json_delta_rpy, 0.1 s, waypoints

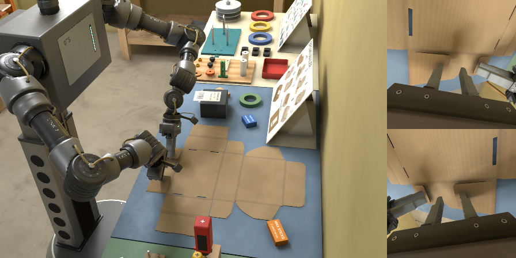R 409 -66 34, -6 49 -87, 10 -86 -50, 36. L 398 37 34, 6 -49 -87, 10 -86 50, 36. Base. Camera 939 -1105 1103, -29 74 -61, 95 32 -6

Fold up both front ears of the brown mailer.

{"right": {"position": {"x": 0.5, "y": 6.0, "z": 27.1}, "rotation": {"roll": -1.6, "pitch": -0.3, "yaw": 0.0}}, "left": {"position": {"x": 1.9, "y": -5.4, "z": 27.1}, "rotation": {"roll": 1.2, "pitch": 0.4, "yaw": 0.1}}, "base": {"forward": -0.1, "left": 0.0, "turn_left": 0.0}}
